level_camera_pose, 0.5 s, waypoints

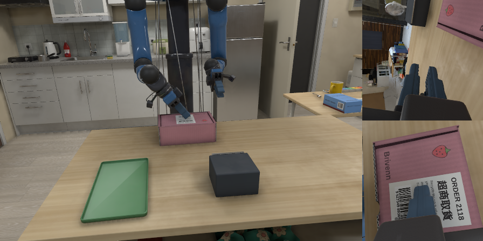R 7 347 992, 61 79 5, 9 0 -100, 0. L 161 280 1069, 7 38 -92, -3 92 38, 13. Base. Camera 1247, -1 35 94, 100 4 0
R502587498561579505509500400000 L540570517507538408497592538013 B500500500

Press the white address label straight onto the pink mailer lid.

R501584503561579505509500400000 L545568516507540409497592540013
